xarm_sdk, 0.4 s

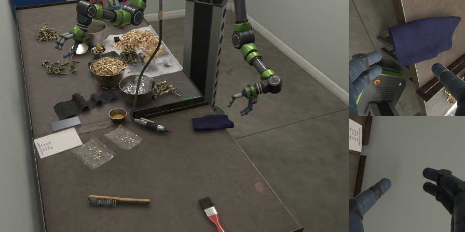R 826 -407 402, 89 -22 -39, 38 -9 92, 45, tips 0 -32 145, 12 31 146, -12 31 146. L 502 415 89, 31 -46 -83, 33 -77 55, 72, tips 0 45 145, 12 -44 147, -12 -44 147. Camera 2031 684 1286, -71 -29 -64, -40 92 2
right.set_servo_cartesian([826.2, -407.0, 401.5, 113.1, 0.2, 76.0])
right.set_gripper_position(306)
right.move_thumb(0.0, -31.7, 145.4)
right.move_index(11.5, 30.8, 146.4)
right.move_middle(-11.5, 30.8, 146.4)
left.set_servo_cartesian([502.4, 414.7, 89.5, 146.7, -4.8, 26.6])
left.set_gripper_position(485)
left.move_thumb(0.0, 45.1, 145.1)
left.move_index(11.5, -43.7, 146.9)
left.move_middle(-11.5, -44.2, 146.5)

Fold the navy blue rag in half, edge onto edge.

right.set_servo_cartesian([826.2, -407.2, 401.8, 113.1, 0.2, 76.0])
right.set_gripper_position(308)
right.move_thumb(0.0, -31.8, 145.4)
right.move_index(11.5, 30.5, 146.6)
right.move_middle(-11.5, 30.5, 146.6)
left.set_servo_cartesian([512.6, 392.0, 87.6, 157.1, -12.2, 11.3])
left.set_gripper_position(487)
left.move_thumb(0.0, 45.5, 145.2)
left.move_index(11.5, -43.8, 146.9)
left.move_middle(-11.5, -44.8, 146.5)
